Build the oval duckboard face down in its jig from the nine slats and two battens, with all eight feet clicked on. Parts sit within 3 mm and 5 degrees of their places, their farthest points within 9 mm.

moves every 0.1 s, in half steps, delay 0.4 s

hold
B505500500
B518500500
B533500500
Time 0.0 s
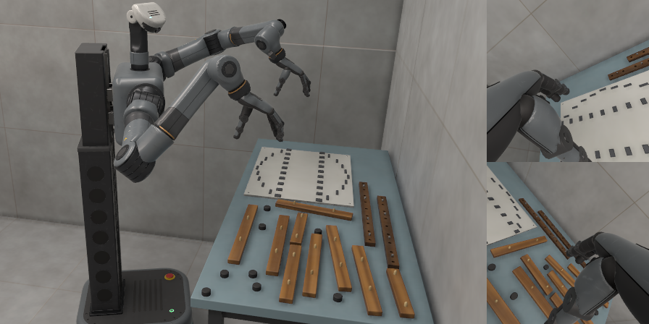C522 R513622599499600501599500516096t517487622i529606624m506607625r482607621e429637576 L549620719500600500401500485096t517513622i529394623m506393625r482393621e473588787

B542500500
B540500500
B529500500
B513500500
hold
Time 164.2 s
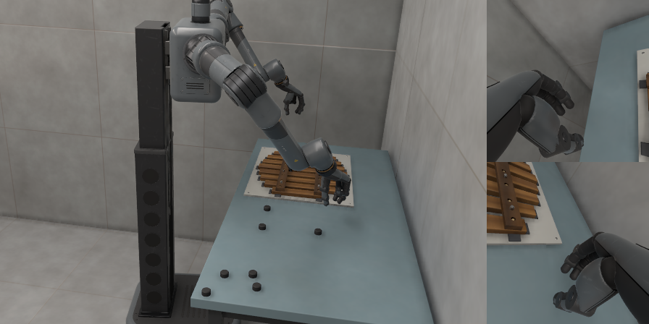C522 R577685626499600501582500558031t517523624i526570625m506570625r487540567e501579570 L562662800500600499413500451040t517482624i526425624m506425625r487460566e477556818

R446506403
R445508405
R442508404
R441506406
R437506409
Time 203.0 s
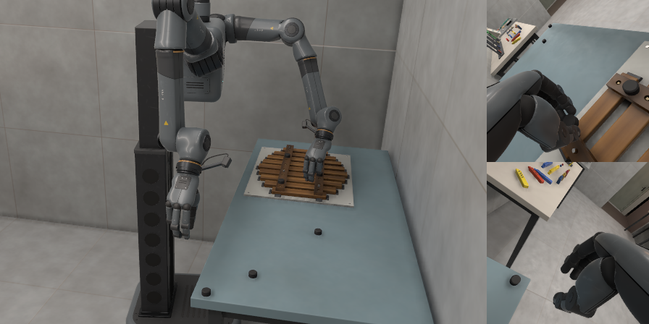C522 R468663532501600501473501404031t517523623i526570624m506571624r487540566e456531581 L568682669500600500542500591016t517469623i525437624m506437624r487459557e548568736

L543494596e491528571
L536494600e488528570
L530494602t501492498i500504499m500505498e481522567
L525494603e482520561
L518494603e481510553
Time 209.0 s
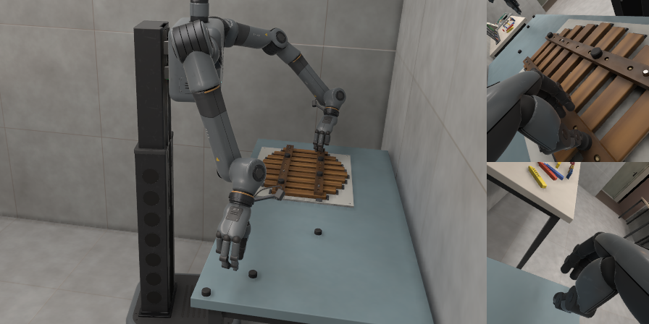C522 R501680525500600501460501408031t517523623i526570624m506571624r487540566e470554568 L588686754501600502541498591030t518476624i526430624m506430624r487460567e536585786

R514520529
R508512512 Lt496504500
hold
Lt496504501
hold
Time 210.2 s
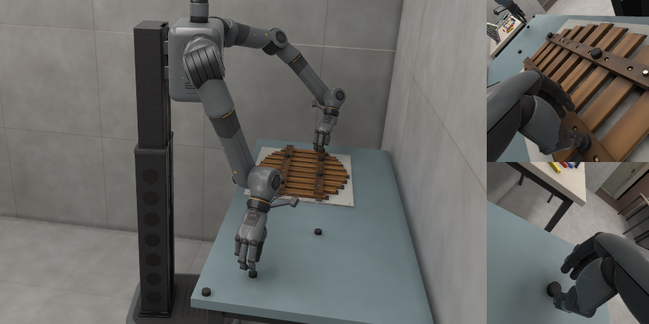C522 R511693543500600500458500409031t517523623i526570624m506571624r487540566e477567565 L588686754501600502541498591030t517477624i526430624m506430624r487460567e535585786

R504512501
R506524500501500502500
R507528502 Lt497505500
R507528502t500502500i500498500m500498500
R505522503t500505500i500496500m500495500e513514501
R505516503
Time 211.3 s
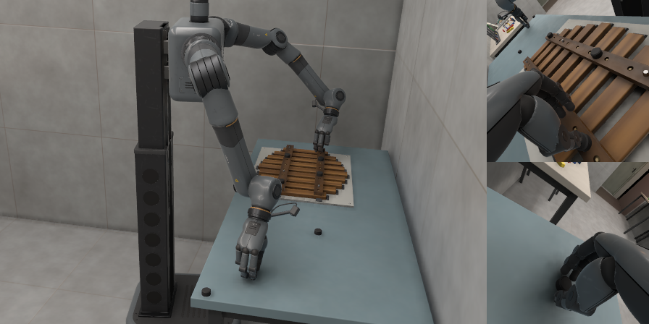C522 R512700543500600501458501409024t517527623i525567624m506567624r487540566e481573565 L588687754501600502541498591031t517477623i526430624m506430624r487460567e536585786

R512472505500496500500t502519495i499490498m500490497
R534458518500480500500t502518495i499491498m500491497r500500497 Lt497504501
R561454533500462500500t501516495r500500497
R584466547500450500500t501514496m500492497
R595482557501442502500t501511497i500494498m500494498r500500497 Lt497504501
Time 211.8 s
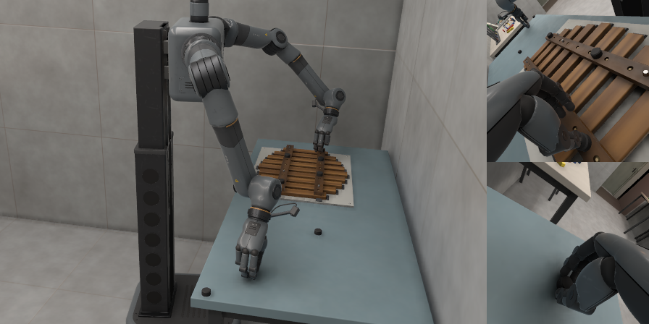C522 R512699543499600501458501409017t517531623i525564624m506564624r487540565e481572565 L588686754501600502541498591031t517477623i526430624m506430624r487460567e536585786

R597492564501438502500t501509497r500500497 Lt497504502
R593494567500438500500t501508498i500496499m500495498
R591494572499440498500t500507498r500501497
R587492575499442498500t500507498i500497499m500496498
R584494578500444500500
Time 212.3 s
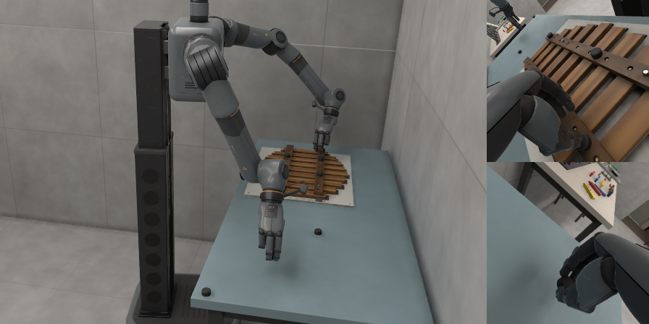C522 R528690553499600501494501400015t517532623i525563624m506563624r487540561e480568565 L588686754501600502541498591031t517477623i526430624m506430624r487460567e536585786

R581494583500446500500t500507498r500501499e528514505
R575494589500448500500m500496499e531518506 Lt496505500
R569494591500452500500t501508498i500496499r500501499e533518507
R562496597500454500500t501509498
R557494600500456500500i500495499m500495498 Lt496504499
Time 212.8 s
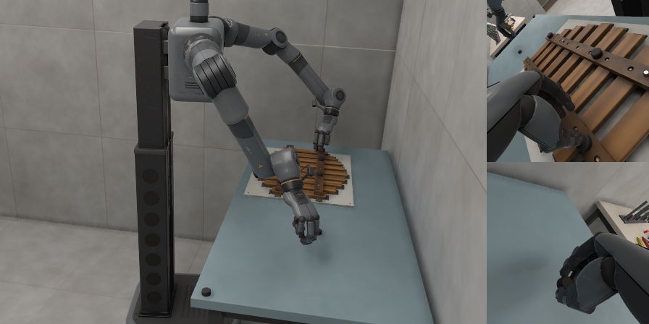C522 R551688572499600501549501413016t517531623i525563624m506563624r487541557e485573566 L588686754501600502541498591030t517477625i526430624m506430624r487460567e536585786

R549496603502462501500
R543496604502466499500
R536496606500468500500
R530496608500472500500t501508498i500496499e546524523
R524498610500476500500t501507498i500497499m500496499e551522527
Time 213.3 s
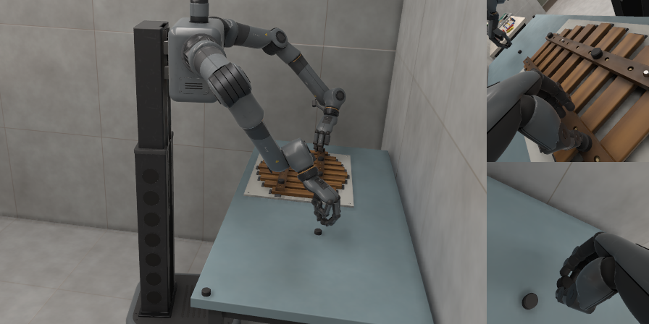C522 R568686598499600500583501444016t517531623i525563624m506563624r486543556e494579568 L588686754501600502541498591031t517477624i526430624m506430624r487460567e536585786

R518498611500478500500 Lt497504501
R512498611501482502500
R508498612501486502500t500506498
R501500614500490500500e548536545 Lt497504502
R496500613500492500500t500507498e549534551
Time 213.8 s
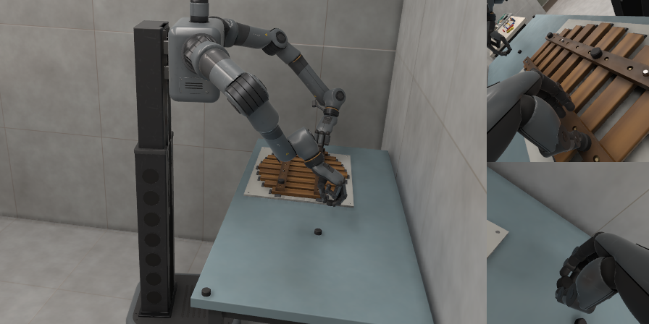C522 R576684627500600501595500470016t517531623i525563624m506563624r486543556e506586574 L588687754501600502541498591031t517477623i526430624m506430624r487460567e536585786

R494504605500494500500t500508498i500496499e544536554
R492512591t500509498m500495498e535536552
R494518562
R499522534t501509498
R504518513
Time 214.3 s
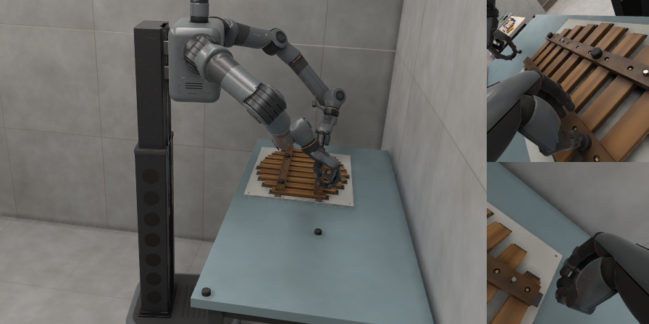C522 R576683657500600501598500482016t517530623i525563624m506563624r486543556e519596585 L588686754501600502541498591031t517477624i526430624m506430624r487460567e535585786

Lt497505501
hold
Rt500507498
Rm500496498 Lt496505500
hold
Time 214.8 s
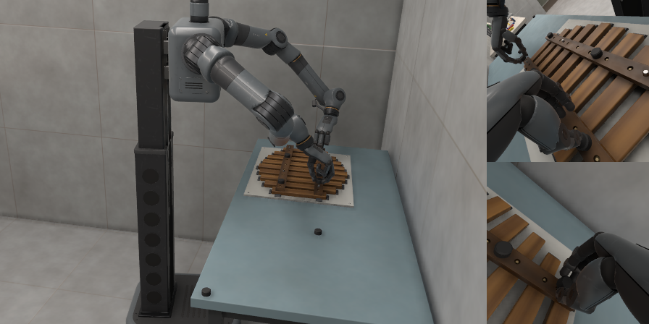C522 R573686671500600500599500483016t517531623i525563624m506563624r486543556e525603595 L588686754501600502541498591030t517476624i526430624m506430624r487460567e536585786

R505504503
R505506503
hold
Rt501509498
hold
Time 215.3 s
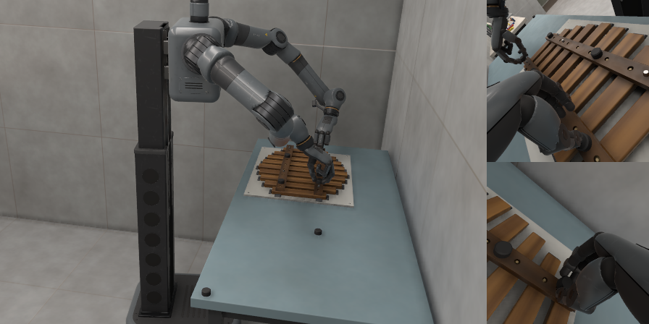C522 R573687671500600501599500483016t517531623i525563624m506563624r486543556e525603595 L588686754501600502541498591031t517477624i526430624m506430624r487460567e536585786

hold
R505506503
R505510503
R504514501
R504514501t501507498
R507512502 Lt497504501
R507510502t501505499i500497500m500497499
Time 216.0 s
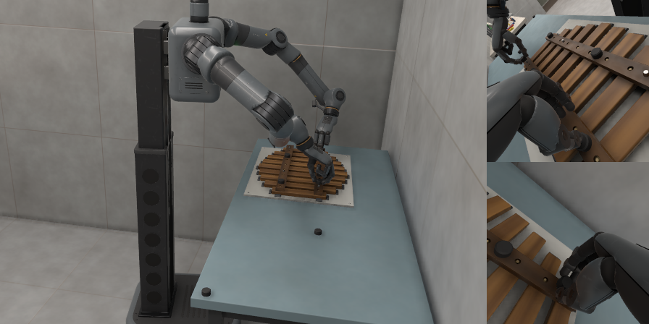C522 R573687672500600501599500483016t517531623i525563624m506563624r486543556e525603595 L588686754501600502541498591031t517477623i526430624m506430624r487460567e536585786

R505508503t500502500i500499500m500499500
R504506501t499500500i500501500m500501500
Rt500499500m500502500
R505498503t500499500i500502500m500502500
R505488503t500498500i500503500m500503500
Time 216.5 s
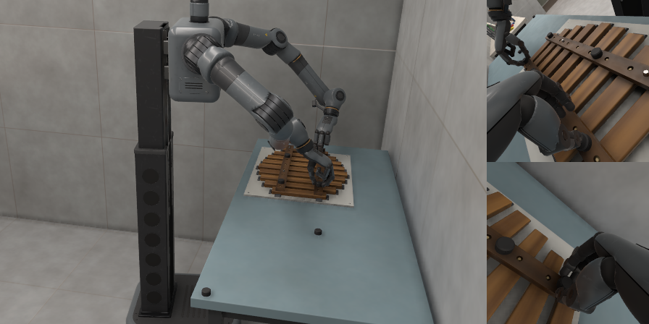C522 R573690672500600501599500483016t517531623i525563624m506563624r486543556e524605596 L588686754501600502541498591031t517477624i526430624m506430624r487460567e536585786

R506480500t500495500i500505500m500505500r500499502
R518484499r500499505
R530492496t500496500i500503500r500498508
R536498494e509488504
R536504494i500501500r500499505e510490506
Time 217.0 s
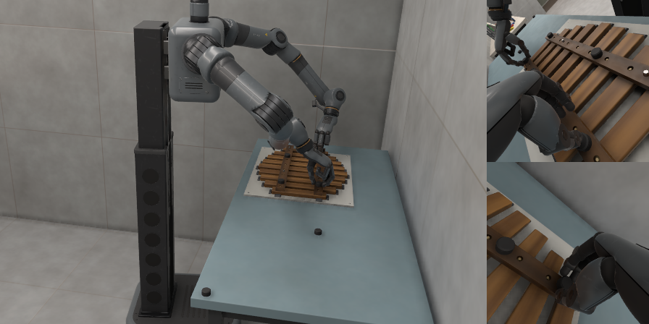C522 R573689672500600501599500483021t517529624i525566624m506566624r486543556e524604595 L588686754501600502541498591031t517477624i526430624m506430624r487460567e536585786

R525512499r500500503
R511520501
R502524501 Lt497504500
R502528499499500502500r500500501
hold
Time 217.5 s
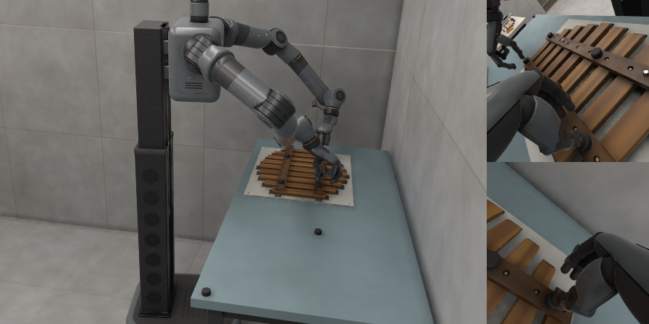C522 R579686670500600501599500483030t517524624i526570624m506570624r487540564e526602595 L588686754501600502541498591031t517477624i526430624m506430624r487460567e536585786

Rt501499501
R503526497t502498501 Lt499502501
hold
R503522497 Lt499502501
R504502499500500500500 Lt499502501
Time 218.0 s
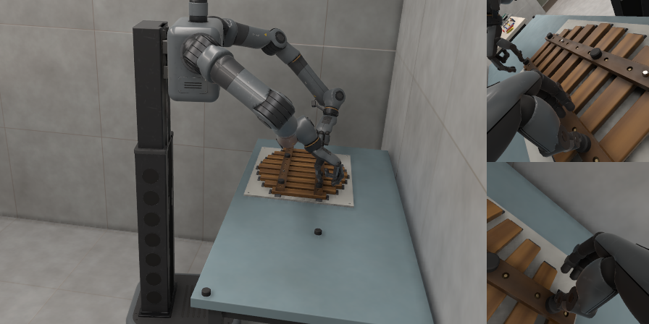C522 R580687670499600501599501484029t516524623i526570624m506570624r487540567e526603596 L588686754501600501542498591032t515478623i526430624m506430624r487460567e536585786

R503478495t502498501
R497468468e487470466 Lt499502501
R488476435t499500500e470460446
R481494410e453462436
R478508398e443464437 L496524501
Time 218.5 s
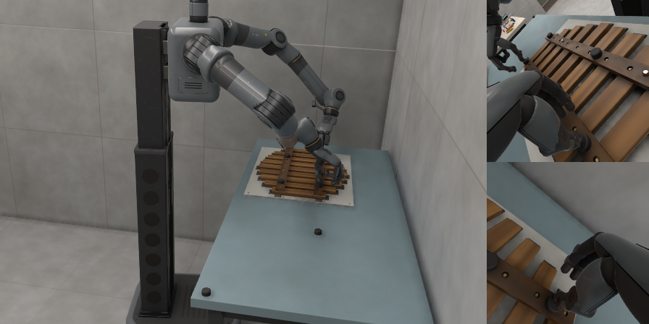C522 R580687670498600501599502484030t517524623i526570624m506570624r487540567e526602596 L588686754501600501541498591031t516477623i526430624m506430624r487460567e536585786

R477514396498500501500t500501500e438466442 Lt498503501
R478516398e439468451
R480518400e440466456
R481518402e444464464
R480518400e446464469
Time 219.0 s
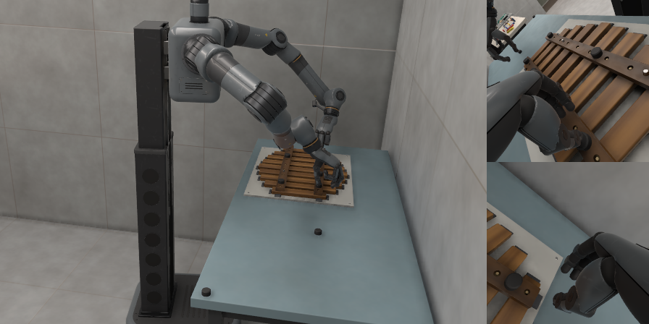C522 R576683651499600501599501484031t517522624i526570624m506570624r487540567e516593582 L588686754501600502541498591030t517477623i526430624m506430624r487460567e536585786

R480520400
R480522406
R483522417
R490522441 Lt497502500
R497520468
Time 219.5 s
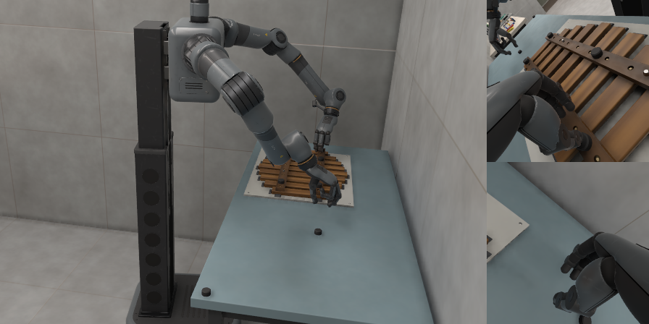C522 R569687623499600501599501484031t517523624i526570624m506570624r487540567e500584571 L588686754501600502541498591031t517477624i526430624m506430624r487460567e536585786

hold
R504506499 Lt497502501
hold
R505502503 Lt497502501
hold
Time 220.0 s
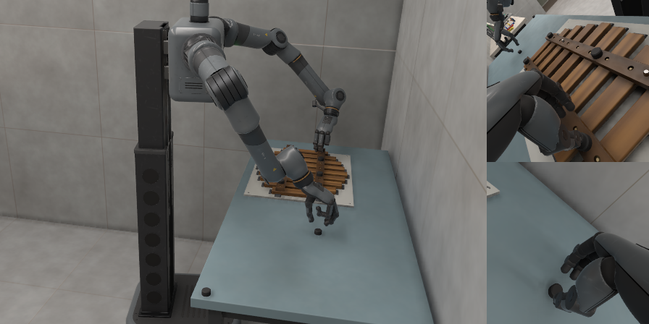C522 R564692605499600501599501483031t517523624i526570624m506570624r487540567e492580567 L588686754501600502541498591031t517477624i526430624m506430624r487460567e536585786

hold
R505514503
R505526503500500500500
R505530503
R504528501t500504500i500498500m500498500
R504524501t500506500i500496500m500496500
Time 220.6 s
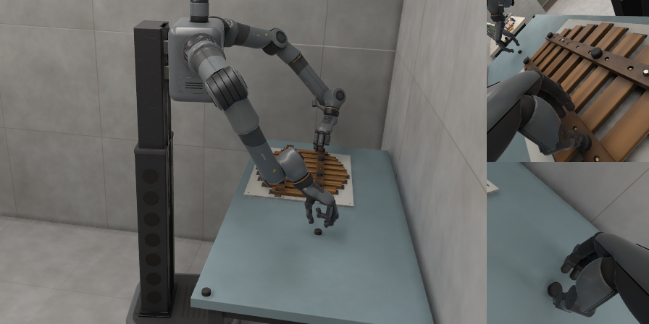C522 R564693604499600501599501483031t517523624i526570624m506570624r487540567e492581567 L588686754501600502541498591031t517477624i526430624m506430624r487460567e536585786

R505518503i500496500m500496500
Rt500505500i500496500m500495500
R504504501i500496500m500496500
R504504501t500506499i500498500m500498500r500500499
R503502503t501511497i500496499m500496498r500500497e506494500
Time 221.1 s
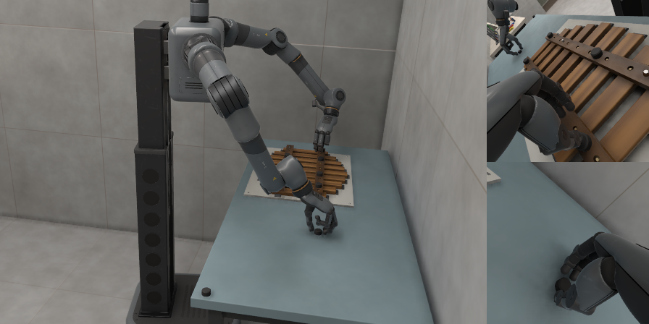C522 R564700604499600501599501483024t517527624i525568625m506567624r487540567e493586568 L588686754501600502541498591031t517477624i526430624m506430624r487460567e536585786

R503490503t501513496i500495499m500495498
R506474507500498500500t501509497i500496499m500495498r500500497
R507458531500492500500t500507498r500500497
R507448562500488500500t500504499i500497499m500496499r500500497
R504458588498482501500r500500497
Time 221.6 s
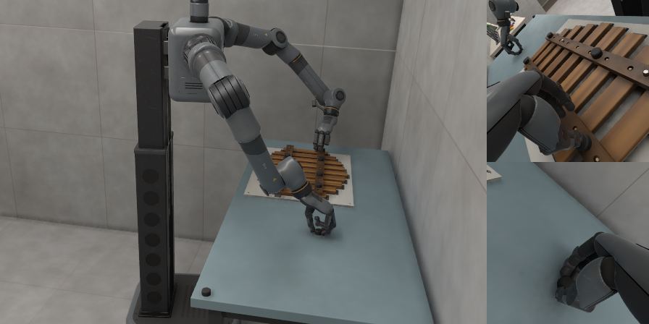C522 R564700604499600501599501483016t517532623i525564624m506565624r487540565e493586569 L588686754501600502541498591031t517477624i526430624m506430624r487460567e536585786

R502472605499478502500r500500497
R502480612501476502500r500501498e537512515 Lt498502500
R498484611500476500500i500498500m500497499e540518518
R493486610500476500500e538522518
R489486611501474502500t500505499e541522522
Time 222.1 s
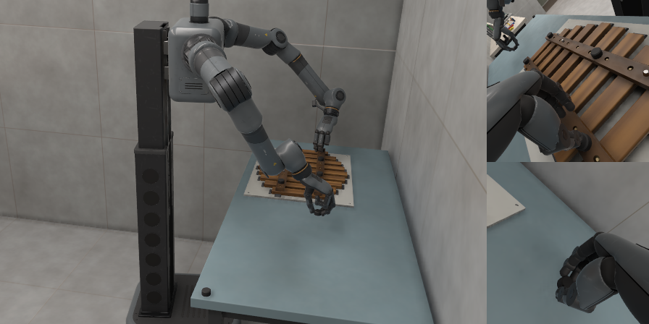C522 R564689616500600501600500492016t517531623i525564624m506564624r487540561e494581568 L588686754501600502541498591031t517477624i526430624m506430624r487460567e536585786

R489486611501474502500t500504499e545524527
R485488610500476500500i500498499r500500501e546528531
R481490609500476500500i500499499e547530535
R478488608500476500500t501504499e549530542
R476490608501476502500r500500501e548530547
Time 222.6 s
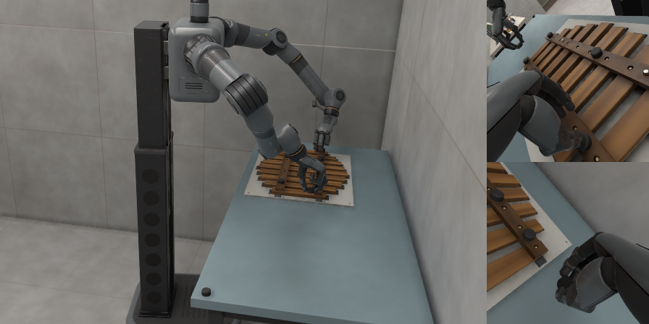C522 R561683648499600501598501518017t517531623i525564625m506564625r487541559e505586573 L588687754501600502541498591031t517477623i526430624m506430624r487460567e536585786

R474492607501476502500t501505499i500498500e547530551
R469494606500474500500e547530557
R466500603500476500500t500506499r500500499e544532560
R469518592501478502500e534538561
R474534578501482502500t500505499e522542558 Lt497501501
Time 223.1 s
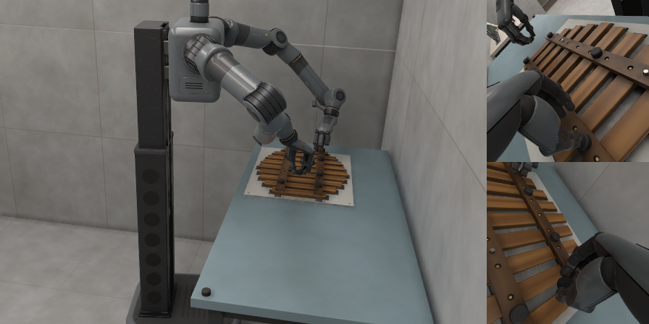C522 R554680677499600501592501540017t517531623i525564624m506564625r487541560e518594583 L588687754501600502541498591031t517477623i526430624m506430624r487460567e536585786

R484538548500490500500e509534541
R497534519500496500500e499522519
R504522505t500504499e497510505
Lt498502501
R504502501t500503499 L499524502t498502501
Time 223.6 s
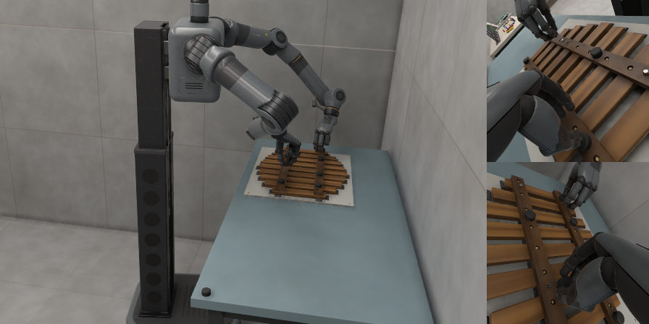C522 R544683702499600500582501558017t517531624i525564625m506564625r487541559e528604600 L588686754501600502541498591030t517477623i526430624m506430624r487460567e536585786

Rr500500501
hold
Rt500504499i500499500
R504504501t500505499 Lt498503501
R502508501
R503512503i500498499
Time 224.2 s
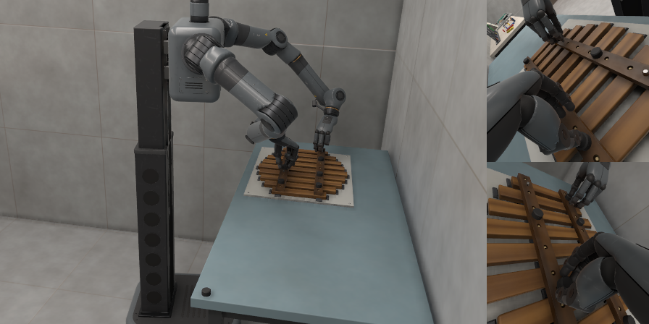C522 R544687703499600500581500558017t517530624i525564625m506564624r487541560e528607603 L588686754501600502541498591030t517476624i526430624m506430624r487460567e536585786

R505512503
R505512503 Lt498503500
R505510503 Lt498504500
R504510501t500502500i500499500m500498500
R504508501t501500500i500500501m500499500
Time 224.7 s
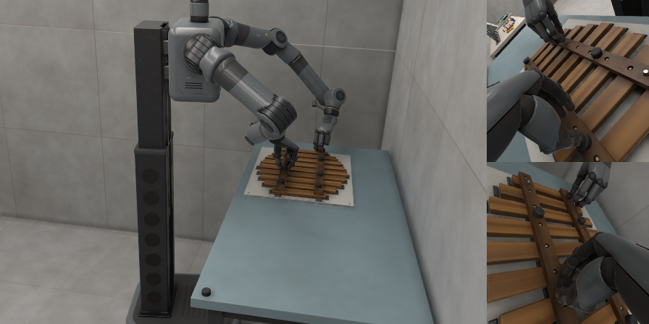C522 R544688703499600500581501558017t517531624i525564624m506564624r487541560e528608603 L588686754501600502541498591030t517476624i526430624m506430624r487460567e536585786

Rt500499500i500501500m500501500
R505500503t500499500i500502500m500502500
R505492503t500498500i500503500m500503500 Lt497503501
R504482501t500497500i500503500m500503500
R512480505t500494500i500504500m500504500r500499502
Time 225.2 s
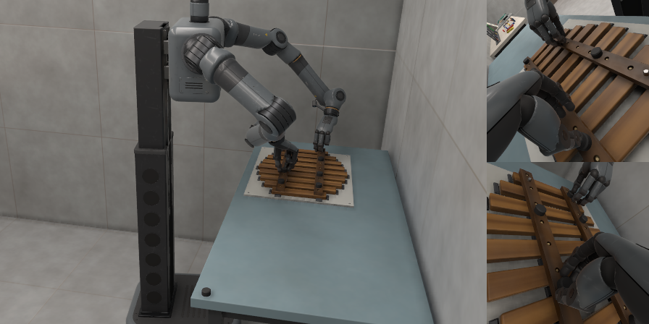C522 R544690703499600500581500558018t517530624i525564625m506564625r487541560e527609603 L588686754501600502541498591031t517477623i526430624m506430624r487460567e536585786

R522488513i500504500r500499504
R530496517r500499505
R534500518r500500504e515492517
R527506515e512496513 Lt498503501
R515516508e502506508
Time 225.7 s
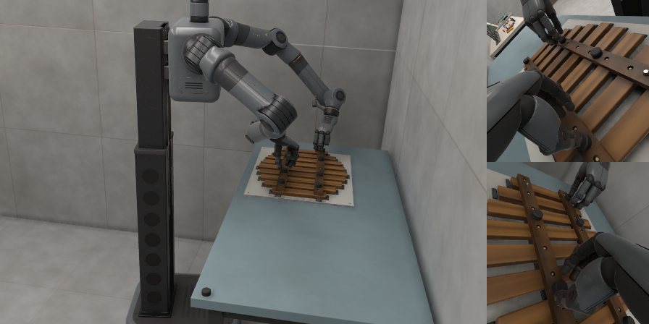C522 R545686703499600500581500558027t517525624i525568625m506569625r487541561e528607603 L588686754501600502541498591031t517477623i526430624m506430624r487460567e536585786

R505522503r500500501e497510503
R504526499500500500500e495510504
R504528499 Lt498504501
Rt501501500
R505528496
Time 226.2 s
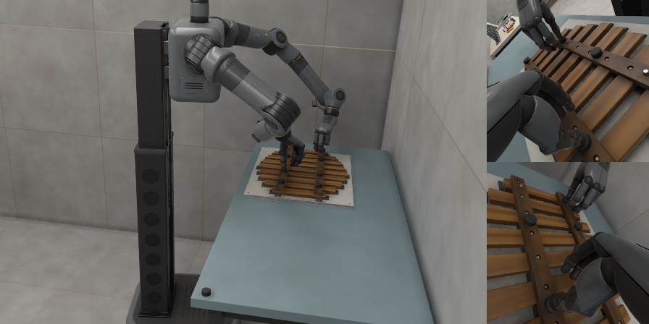C522 R550687707499600500581500559031t517522624i526570625m506570625r487540566e531607606 L588686754501600502541498591030t517476624i526430624m506430624r487460567e536585786

Rt502501500
Rt502502500 Lt499502500
R506514498
R506488498t502502501
R498466484502500499500t502501501
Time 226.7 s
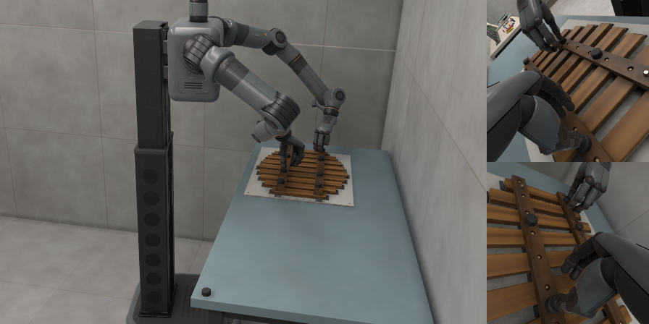C522 R550687707499600500581501559032t516522623i526570625m506570625r487540567e531606607 L588686754501600502542498591031t516478624i526430624m506430624r487460567e536585786

R485460452502498499500t500500501e484464444
R474474422500496500500t499499500e468460424
R469492403500494500500e449462413 L496524501
R465504398500490500500e436458412
R465508398500486500500e429450416
R465508398500482500500e423444424 Lt498503501
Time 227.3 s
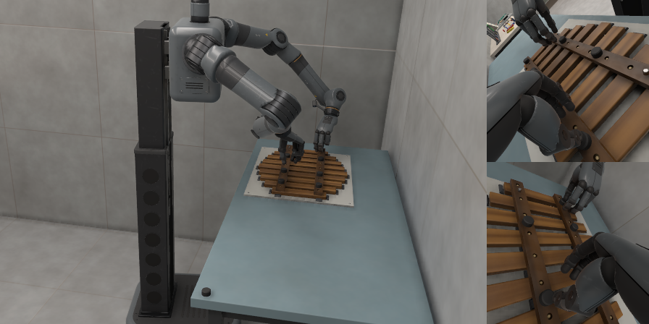C522 R548681702499600500581501559030t518524624i526570625m506570625r487540567e530602601 L589686754501600501541498591029t517476623i526430624m506430624r487460567e536585786

R464508400499478502500
R465508398499474502500
R468508399501472502500
R467508397501468502500
R468508399500464500500 Lt498502501
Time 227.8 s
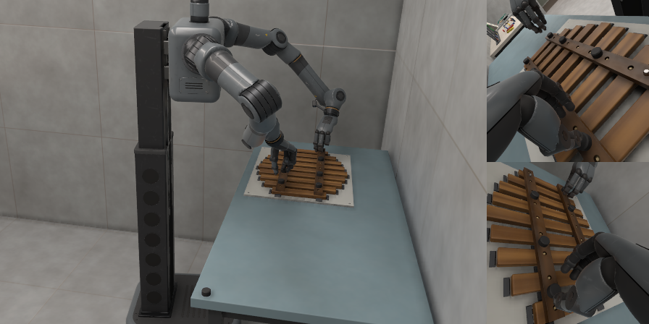C522 R538681674500600501574499567031t517523624i526570625m506570625r487540567e512590578 L588686754501600502541498591031t517477623i526430624m506430624r487460567e536585786

R465510398499460502500
R465510396499456502500
R467508395501452502500
R465508398501450502500
R468508399501446502500 Lt497502501
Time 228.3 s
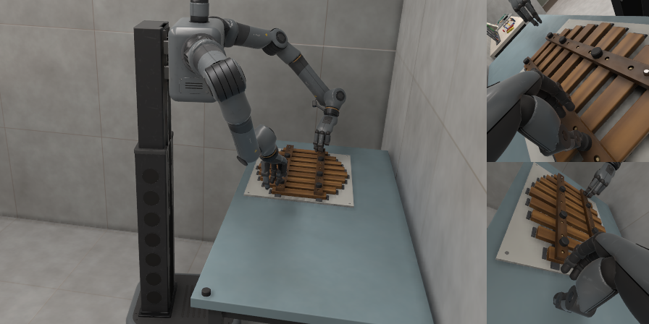C522 R527682646500600502552499586031t517523624i526570625m506570625r487540567e488574566 L588686754501600502541498591031t517477623i526430624m506430624r487460567e536585786

R467510397500442500500
R468510399498438501500
R468508399499436502500
R468508399499432502500
R470510400499428502500
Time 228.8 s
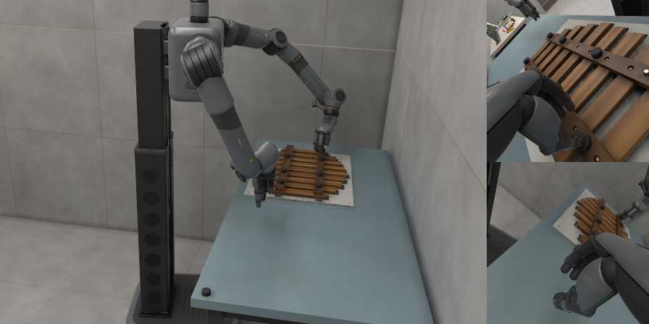C522 R516684617499600502508498600031t517523624i526570625m506570625r487540567e476565565 L588686754501600502541498591031t517477624i526430624m506430624r487460567e536585786

R471510402499424502500
R472510406498424501500
R473510410498424501500
R474510414499426502500 Lt497503500
R474510416498424501500
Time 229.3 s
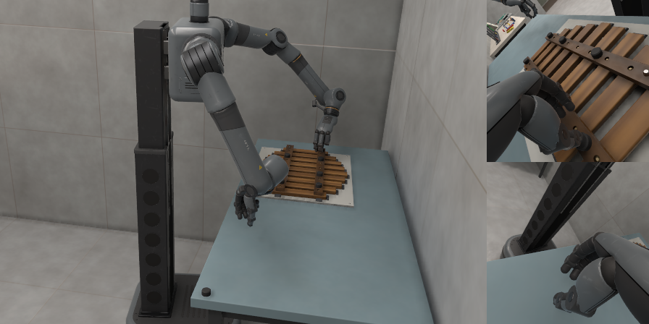C522 R506686588499600502448498585031t517523624i526570625m506570625r487540567e477565565 L588686754501600502541498591030t517476624i526430624m506430624r487460567e536585786

R476510420498424501500
R479508423498424501500
R479508425498424501500
R478510427498424499500
R479510431498424499500
